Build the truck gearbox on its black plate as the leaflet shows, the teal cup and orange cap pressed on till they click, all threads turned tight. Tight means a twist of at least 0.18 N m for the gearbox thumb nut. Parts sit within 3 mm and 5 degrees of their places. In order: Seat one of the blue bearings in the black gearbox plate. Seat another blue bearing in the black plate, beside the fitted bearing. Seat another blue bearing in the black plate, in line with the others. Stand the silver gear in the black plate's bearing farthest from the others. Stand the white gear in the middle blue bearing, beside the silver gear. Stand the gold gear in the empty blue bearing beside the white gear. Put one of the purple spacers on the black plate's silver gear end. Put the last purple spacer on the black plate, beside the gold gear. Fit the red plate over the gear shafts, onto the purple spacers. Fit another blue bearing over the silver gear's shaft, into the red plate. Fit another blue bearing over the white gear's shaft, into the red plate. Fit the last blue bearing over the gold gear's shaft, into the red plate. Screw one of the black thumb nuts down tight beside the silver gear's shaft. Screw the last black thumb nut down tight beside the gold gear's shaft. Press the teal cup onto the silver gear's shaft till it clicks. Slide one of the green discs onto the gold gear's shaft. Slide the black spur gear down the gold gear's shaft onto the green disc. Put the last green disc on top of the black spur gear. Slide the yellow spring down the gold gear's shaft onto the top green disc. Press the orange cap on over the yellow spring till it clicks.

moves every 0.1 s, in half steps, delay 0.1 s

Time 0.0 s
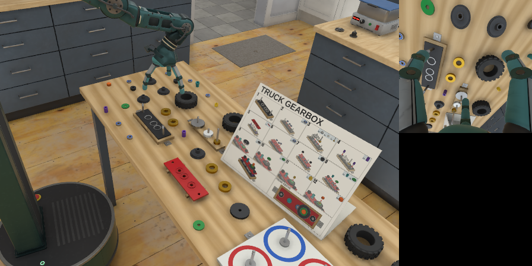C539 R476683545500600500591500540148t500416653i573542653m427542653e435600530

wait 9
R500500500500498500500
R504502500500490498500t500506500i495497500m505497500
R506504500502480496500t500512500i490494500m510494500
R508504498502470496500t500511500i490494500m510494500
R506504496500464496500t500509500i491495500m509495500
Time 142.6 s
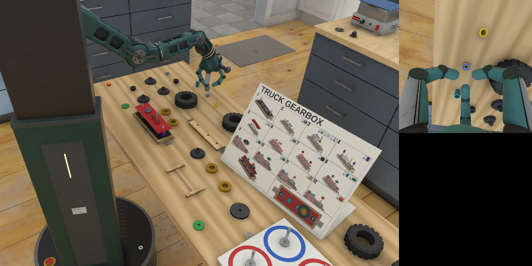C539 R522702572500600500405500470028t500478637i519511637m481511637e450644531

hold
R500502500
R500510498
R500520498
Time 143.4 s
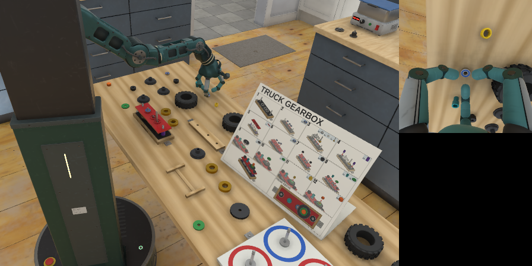C539 R521710572500600500405500470028t500478637i519511637m481511637e450644531

R500524498
R500514500
R500506500
hold
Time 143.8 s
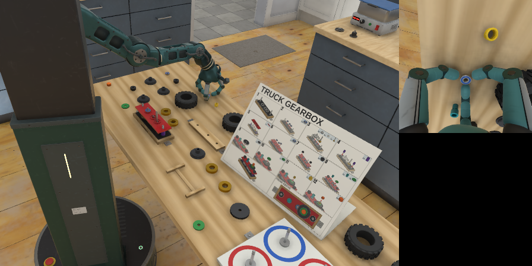C539 R522714572500600501405500470028t500478637i519511636m481511637e450643531

hold
R498500500t500503500i498499500m503499500
R498498500t500505500i496498500m504497500
R498496500t500505500i496498500
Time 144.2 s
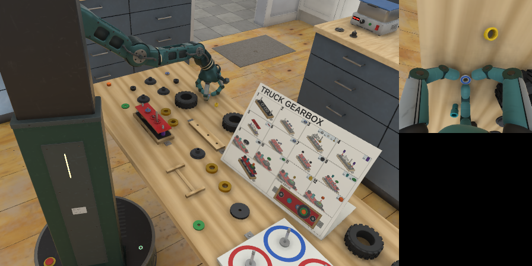C539 R521714572500600501405500470025t500479637i518511636m482510637e450643531

R500494500t500504500i496498500m504497500
Rt500504500i496498500m504497500
Rt500501500i498499500m502499500
Rt500502498i496497497m504497497
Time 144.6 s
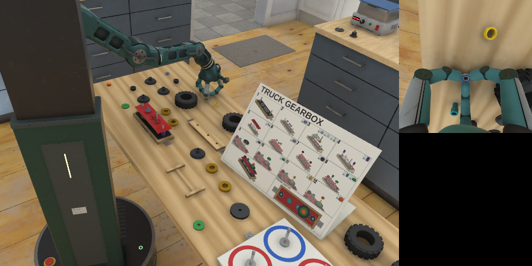C539 R521713572500600501405500470016t500484637i515508637m486508637e450644531

Rm504498496
Rt500504498i495497497m505497497
R500496500t500504498i494496497m506496497
R498486498i493496496m507496496
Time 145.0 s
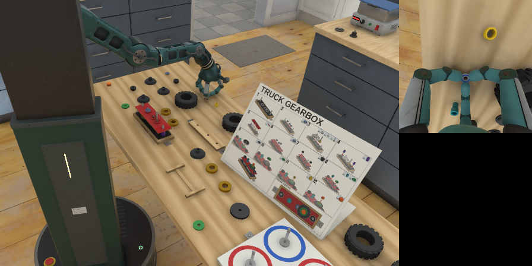C539 R521713572500600501405500470016t500484636i514508637m486508637e450644531

R498474498t500505497
R492462491500502500500i492495494m508495494
R485454482500504500500t500506496i491495494m509495494
R468452465500508500500
